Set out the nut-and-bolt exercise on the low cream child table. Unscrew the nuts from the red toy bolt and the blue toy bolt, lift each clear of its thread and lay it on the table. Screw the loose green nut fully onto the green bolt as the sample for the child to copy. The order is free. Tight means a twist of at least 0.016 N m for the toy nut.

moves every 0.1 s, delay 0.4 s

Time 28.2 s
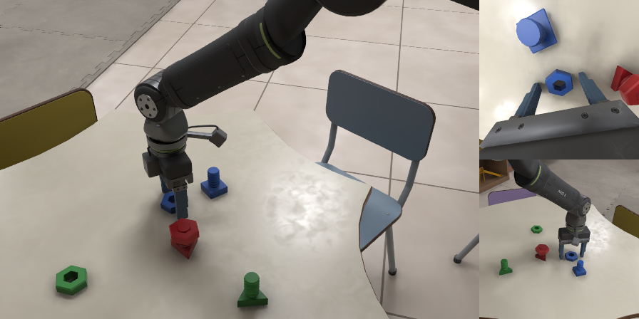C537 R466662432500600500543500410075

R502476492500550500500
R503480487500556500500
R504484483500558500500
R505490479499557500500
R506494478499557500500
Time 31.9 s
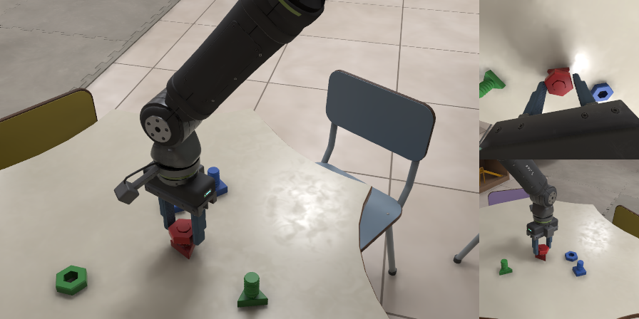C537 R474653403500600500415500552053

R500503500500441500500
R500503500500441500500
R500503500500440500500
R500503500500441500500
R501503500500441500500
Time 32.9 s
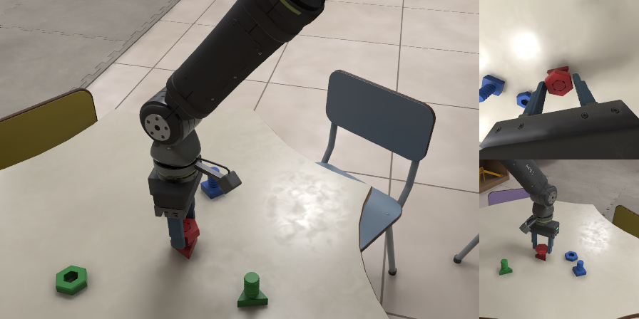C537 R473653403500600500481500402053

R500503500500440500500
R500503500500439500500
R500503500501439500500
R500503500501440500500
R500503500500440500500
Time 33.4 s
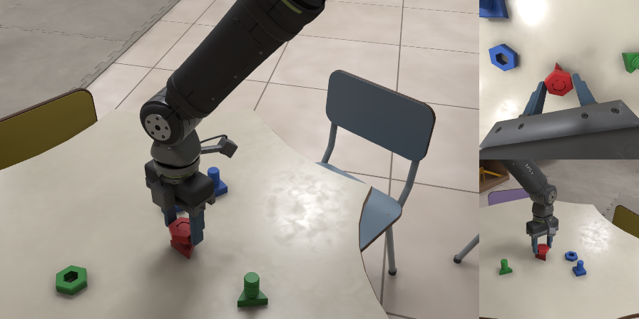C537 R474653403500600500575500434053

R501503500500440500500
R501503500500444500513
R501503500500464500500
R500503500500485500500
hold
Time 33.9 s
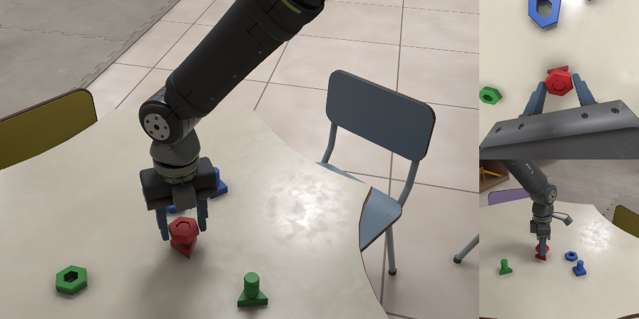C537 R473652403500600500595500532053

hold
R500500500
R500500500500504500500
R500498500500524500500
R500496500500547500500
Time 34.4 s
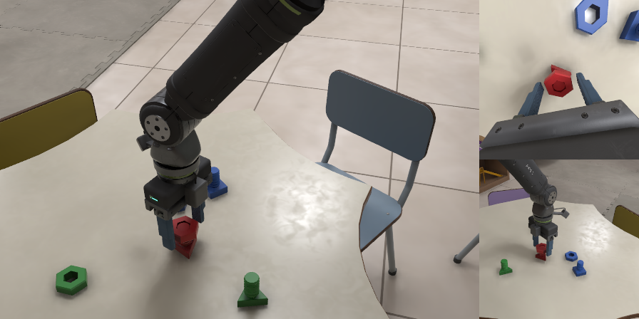C537 R474653403500600500556500583066

R500497500500559500500
R500499500500562500500
R501500500500562500500
R500500500500562500500
R500500500500563500500
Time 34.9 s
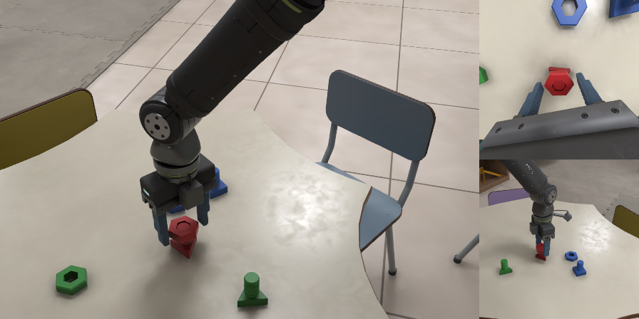C537 R473652403500600500586500552066

R500500500500563500500
R500500500500562500500
R500500500500562500500
R500500500500562500500
R500500500500563500500
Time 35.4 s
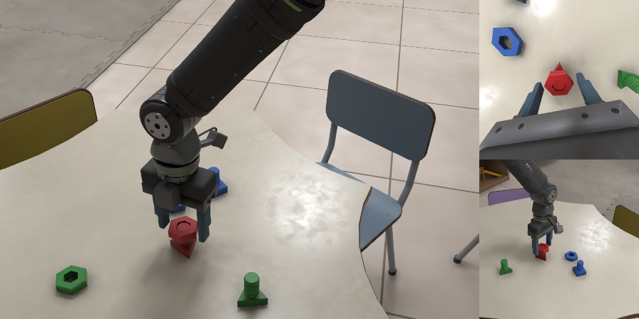C537 R474652403500600500591500458066

R500500500500562500500
R500500500500561500500
R500500500500562500500
R500500500500561500500
R500500500500562500500
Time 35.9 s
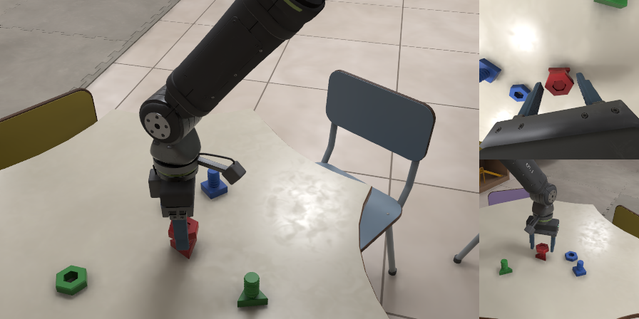C537 R474652404500600500493500400066

R500500500500563501500
R500500500500562501500
R500500500500561500500
R500500500499562500500
R500500500500562500500
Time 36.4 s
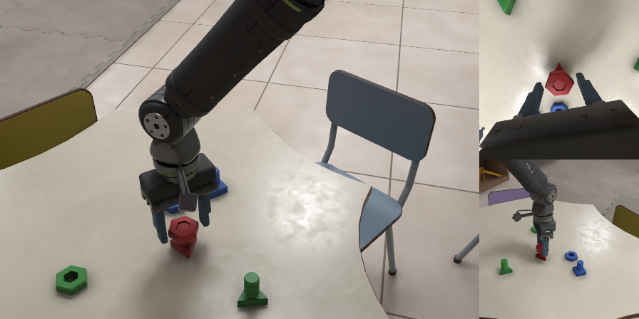C537 R474652404500600500408500460066

R500500500500563500500
R500500499500558500500
R500500500500537500500
R500500500
R500500500500503500500
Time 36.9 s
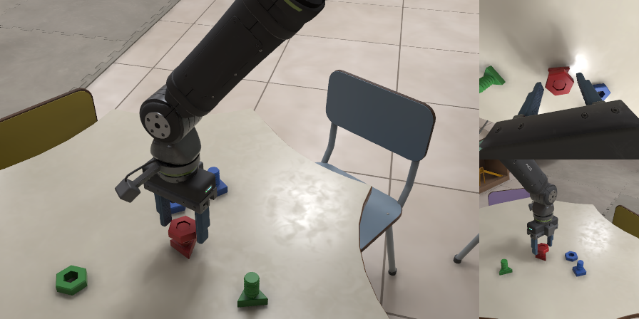C537 R474652404500600500422500563066

hold
R500500500
R500500500500499500460
R500500500500499500460
R500500500500500500460
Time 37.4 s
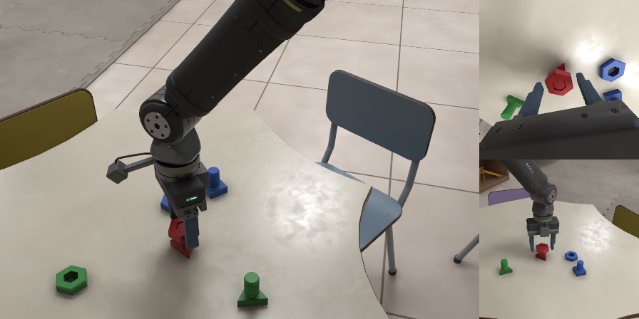C537 R474652403500600500457500590066

hold
hold
R500500500500500500490
R500501500500499500490
R500502500500496500490
R500504500500491500500
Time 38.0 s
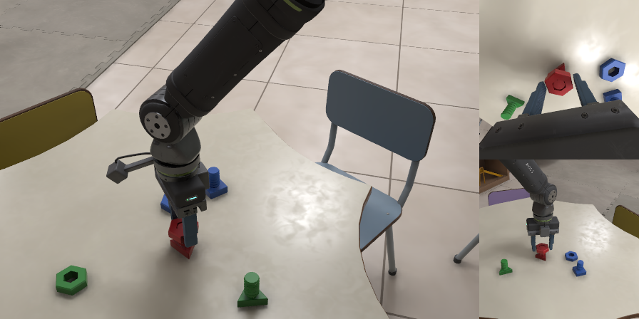C537 R474652403500600500457500590055

R500504500500481500500
R500504500500470500500
R500504500500457500500
R500504500500446500500
R500504500500442501500
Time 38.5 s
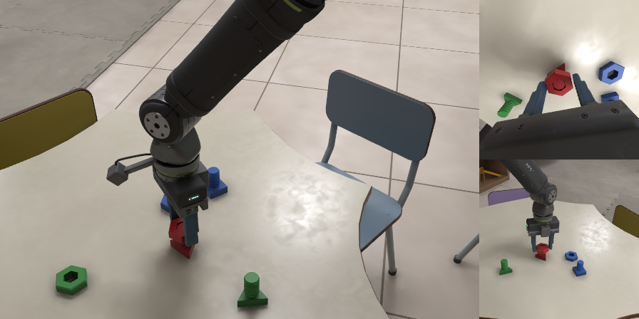C537 R474652403500600500449500586053

R500504500500442501500
R500504500500441500500
R500504500500440500500
R500504500500440500500
R500504500500441500500
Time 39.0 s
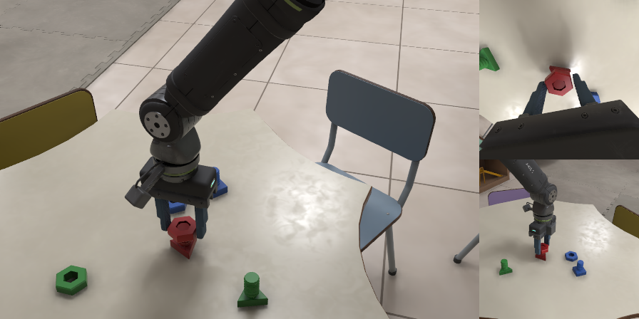C537 R473652404500600500405500530053

R500504500500441500500
R500504499500441500500
R500504499500441500500
R500504499500441500500
R501504500500441500500
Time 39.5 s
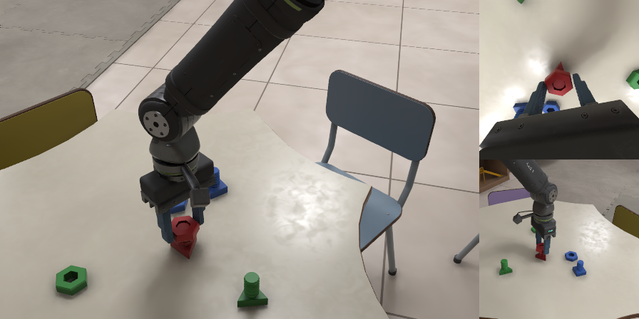C537 R473652404500600500433500426053

R501504500500441500500
R501504500500441500500
R501504499500441500500
R501504499500440500500
R501504500500441500500
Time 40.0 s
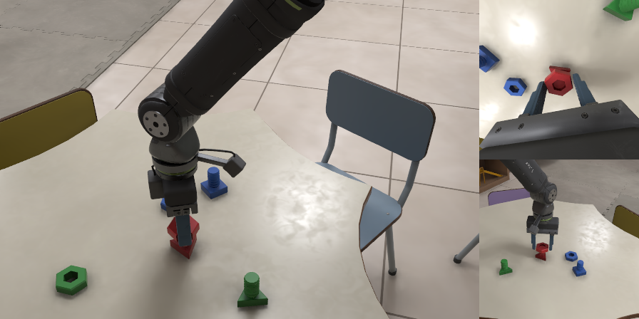C537 R473651403500600500519500402053

R501504500500441500500
R501504500500441500500
R501504500501441500500
R501502500500444500500
R501492500500463500500
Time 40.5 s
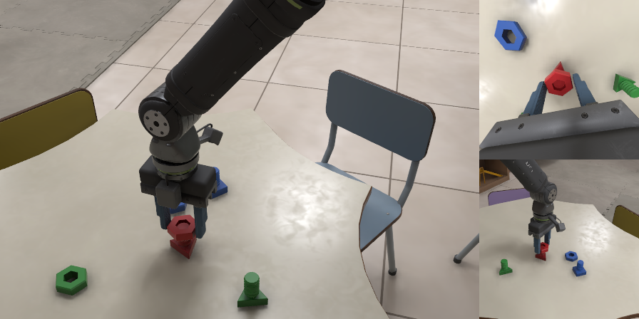C537 R473651403500600500594500466053

R501482500500484500500
R500477500
R500483500
R500490500
hold
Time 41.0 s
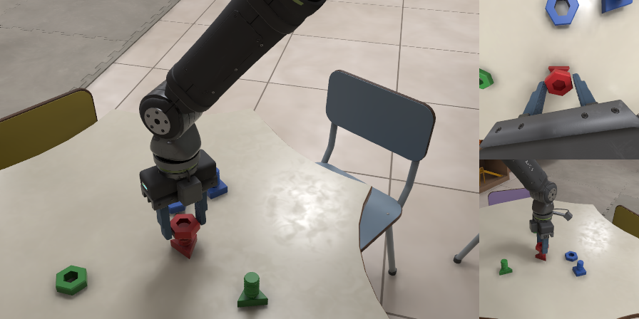C537 R474649403500600500583500556053

hold
hold
R490500499
R478500497
R465502496
R459506496
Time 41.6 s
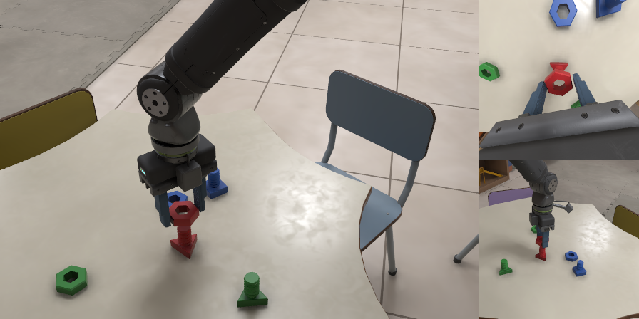C537 R474643403500600500582500557053

R460518496
R468529496
R483535498
R493533499
R499527500
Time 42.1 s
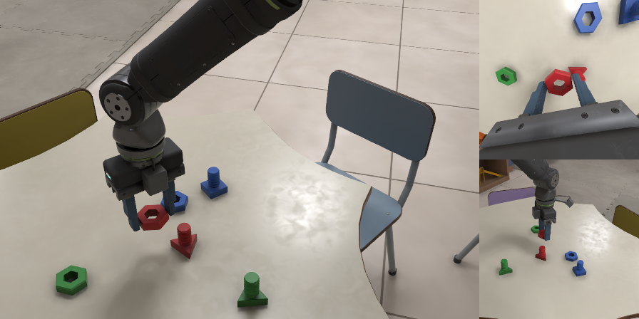C537 R459645402500600500582500557053

R500521500500500500522
R500510500
hold
R500500500
hold
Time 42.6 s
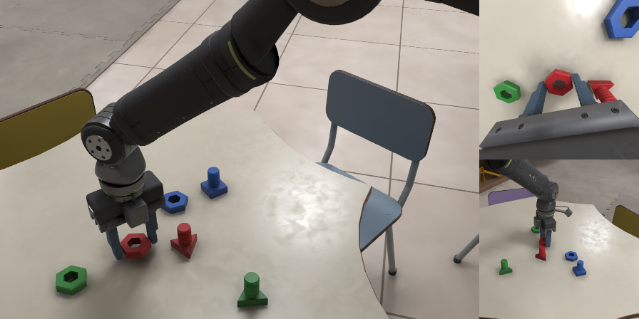C537 R453659401500600500582500557053

hold
hold
hold
R500487500
R499473500
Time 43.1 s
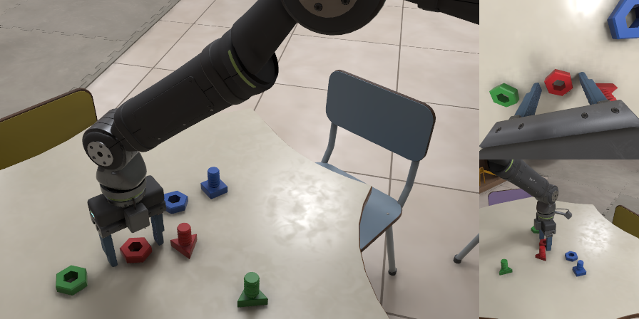C537 R453662401500600500582500557075

R494457497501503501500
R487453491502507501500
R472460481504512501500
R460479473505515501500
R455499468505516501500
R456512470505516502500
R470522479504513502500
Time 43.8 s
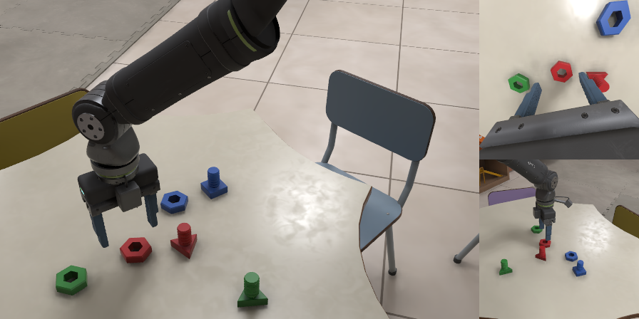C537 R450647399499600501585500553075

R484524489503510502500
R494517498502505502500
hold
R499500500
hold
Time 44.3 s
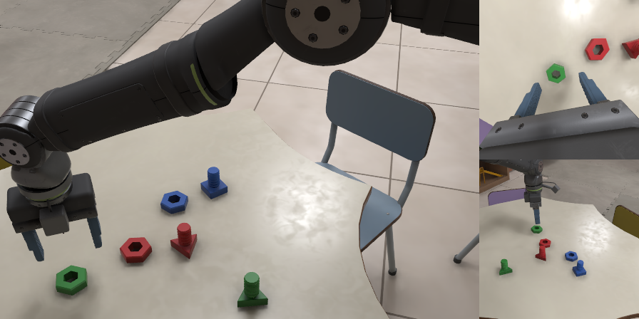C537 R431646385498599510596499529075

R501502500
R501511501
R501521501
R501528501
R500527501500500500460
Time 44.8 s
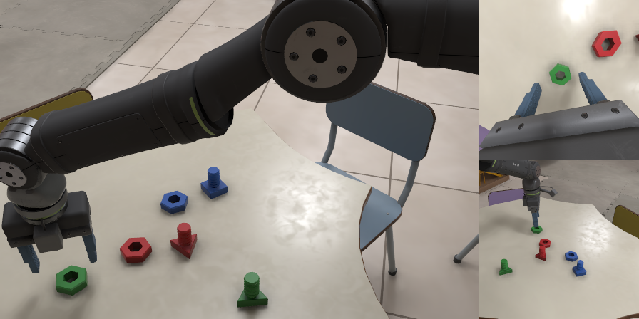C537 R429650385497599512597500524075

R500517500500500500460
R500506500500500500460
R499499500
R500500500500500500460
R500500500500500500490
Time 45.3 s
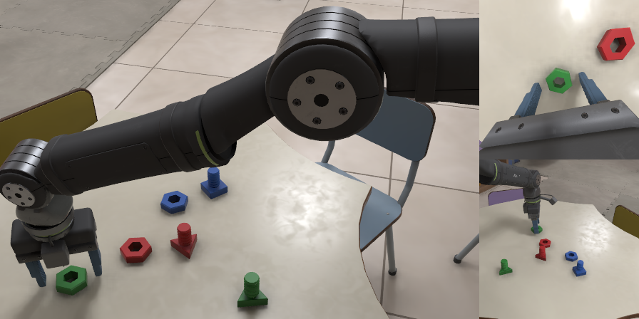C537 R429660385497599512597500524075

R500498500500500500490
R500489500500500500490
R501476500
R508463498
R518457495
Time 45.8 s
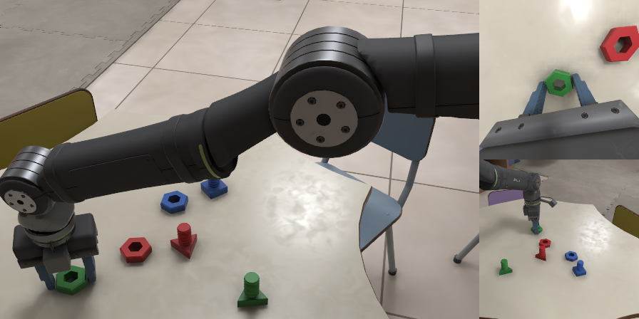C537 R429662385497599512597500524053

R534466490
R547482487
R556493484
R557499484
R557501484
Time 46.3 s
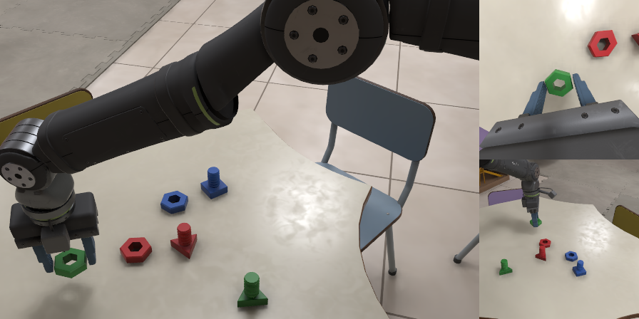C537 R432648384497599512597500524053

R556501484
R555501484
R556501484
R556501485
R554500485
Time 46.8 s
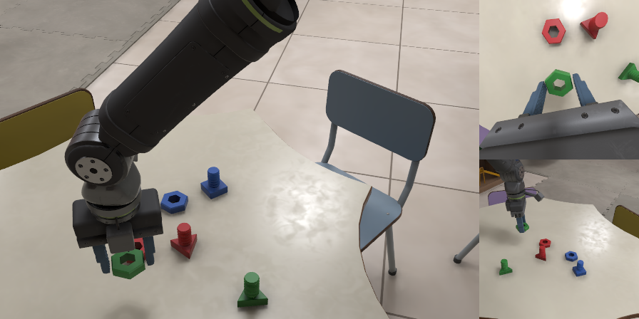C537 R459643377496599512597500524053

R545500488
R532500491
R517500495
R506500498
hold
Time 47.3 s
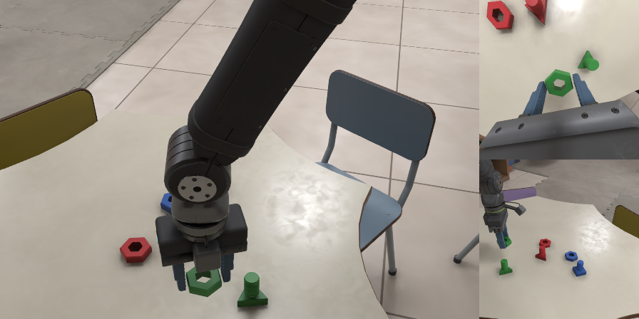C537 R487644369497599512597500524053

hold
hold
hold
R508500514
R515501526
R516506526
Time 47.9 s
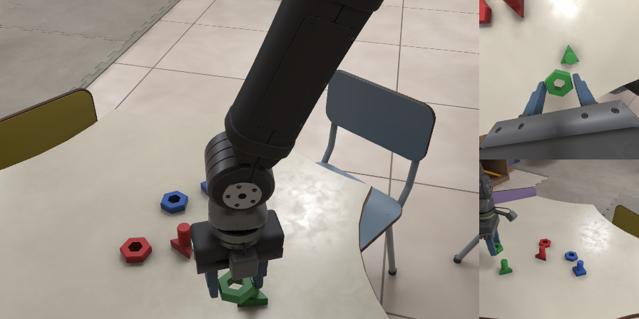C537 R496643367497599512597500524053

R511510518
R506511510
R503508504
R500507500
R500507500
R500507500
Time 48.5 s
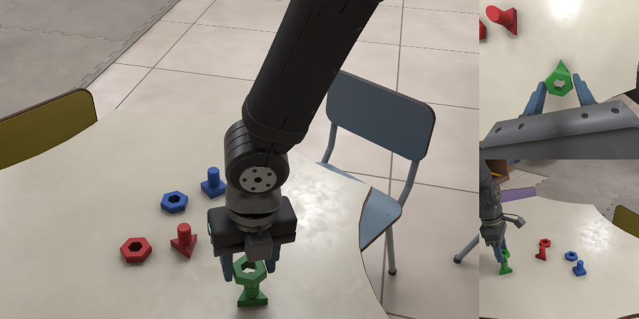C537 R500645375497599512597500524053

R500507500
hold
R500502500
hold
hold
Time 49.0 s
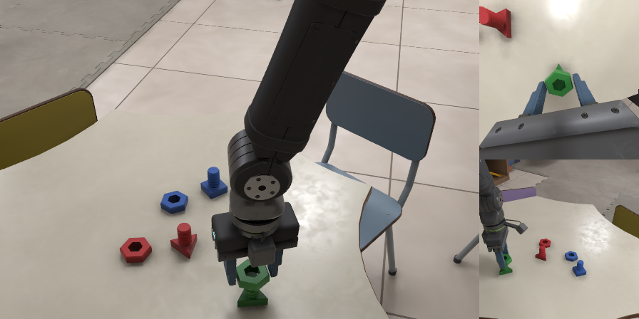C537 R502650377497599512597500524053

R500502500500504500500
R500504500500509500500
R500504500500519500500
R500504500500530500500
R500505500500544500500
R500505500500555501500
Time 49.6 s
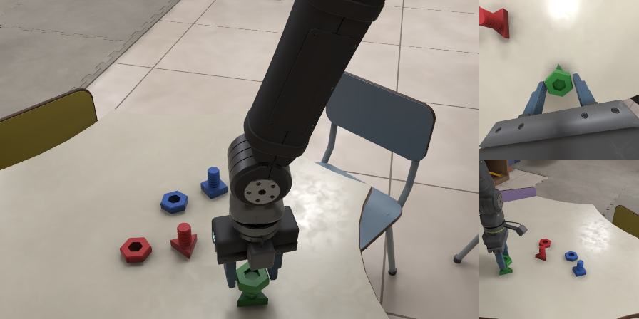C537 R502651377497599512597500523053

R501505500500559501500
R501505500500561500500
R500505500500561500500
R500505500500561500500
R500505500500560501500
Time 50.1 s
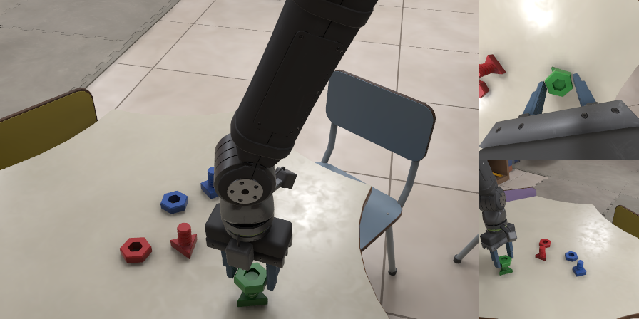C537 R502651377506599511589500454053

R500505500500560501500
R500505499500560500500
R500505499500562500500
R500505499501562500500
R500505500500561500500
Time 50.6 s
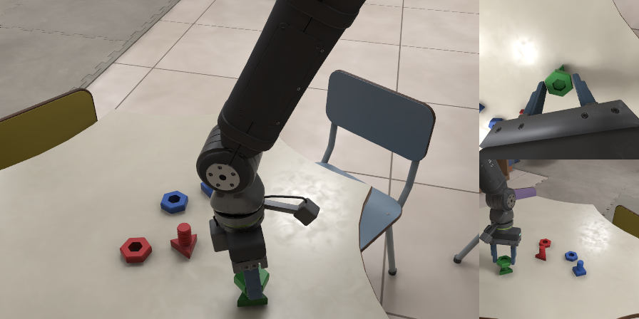C537 R502651377512599500504500400053

R500505500500561500500
R500505500500561500500
R500505500500561500500
R500505500500560500500
R500505500500561500500
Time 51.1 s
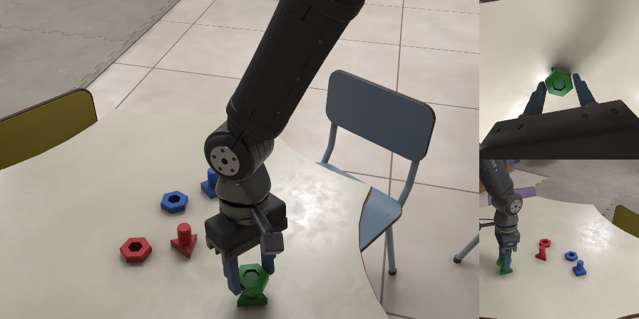C537 R502651377506599489414500449053

R500505500500562500500
R500505500500561500500
R500505500500557499500
R500505500500553500500
R501505500500549500500
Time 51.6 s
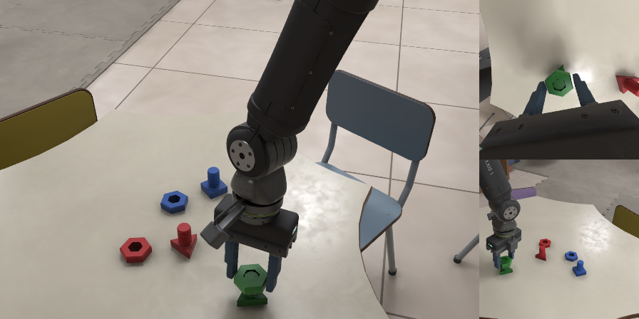C537 R501652377493599489414500551053

R501505500500543500500
R501504500500537500513
R501504500500523500500
hold
R500504499
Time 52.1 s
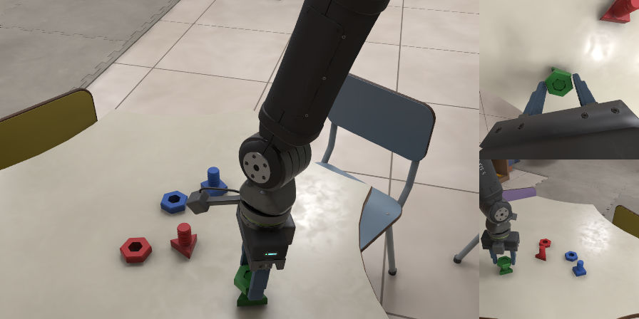C537 R501652377488599499490500599053

R499501499500497500500
R500498500500485499500
R501496500500470499500
R500497500500458499500
R500499500500451499500
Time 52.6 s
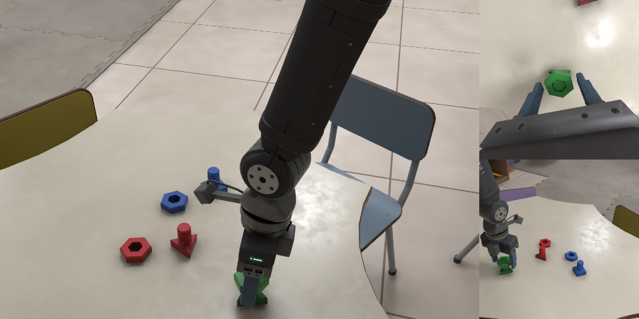C537 R501653377488599502517500599066

R500500500500445499500
R500500499501442499500
R501500499501441499500
R501500500501440499500
R500500501501441500500
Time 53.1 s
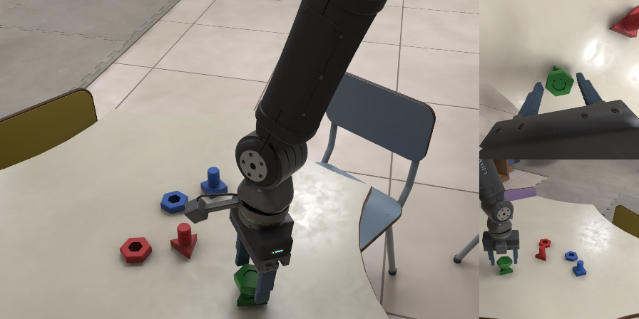C537 R501652377490599496463500593066

R500501500502440500500
R500500500502440500500
R500500500502440500500
R500500500501439501500
R500500500501440501500
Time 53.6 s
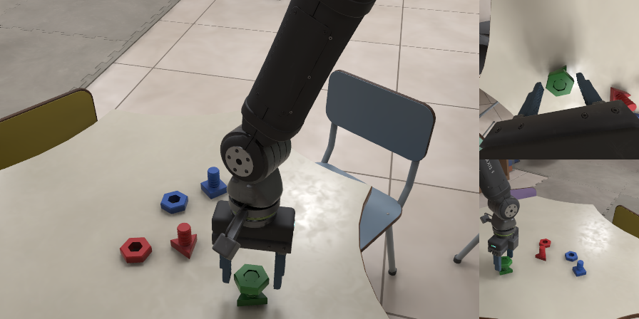C537 R502652377499600491400500505066

R500500501501439501500
R500500501501440501500
R500500500500440501500
R500500500500439501500
R500500500500440501500
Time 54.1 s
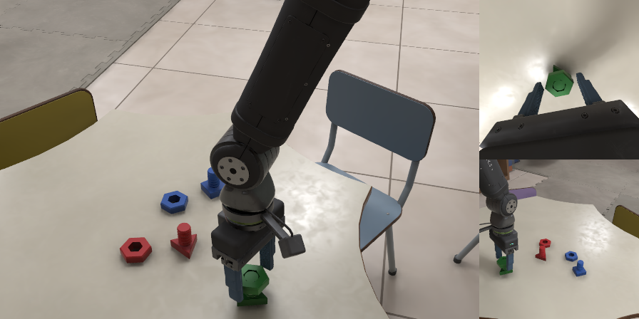C537 R502652377505600497447500415066

R500500500500440501500
R500500500499441501500
R500500500499442501500
R500500500499443501500
R500500500499443501500
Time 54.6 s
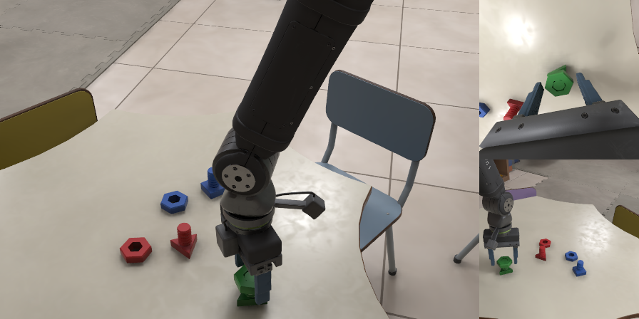C537 R502652377504600501538500408066

R500501500499445500500
R500501500499448500500
R500500500499465500500
hold
hold
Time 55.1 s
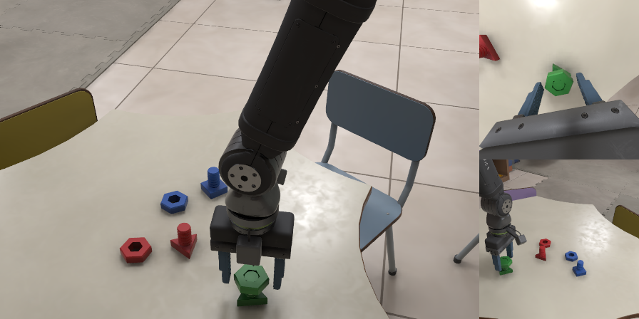C537 R502652377500600501599500485066

hold
R500500500500500500460
R500500500500500499460
R500500500500500499460
R500501500500500500500
R500500500500500501460
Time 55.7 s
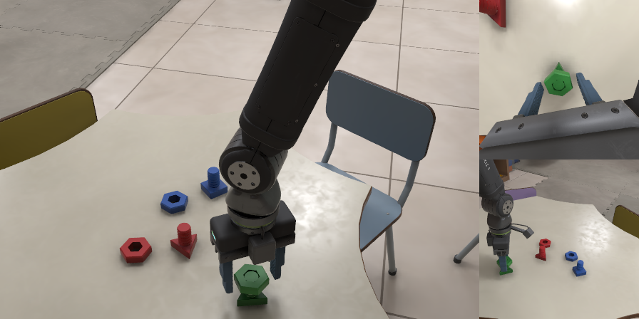C537 R502652377500600500594500534066

R500500500500500500490
R500502500500502500490
R500504500500506500490
R500504500500514500500
R499504500500524500500
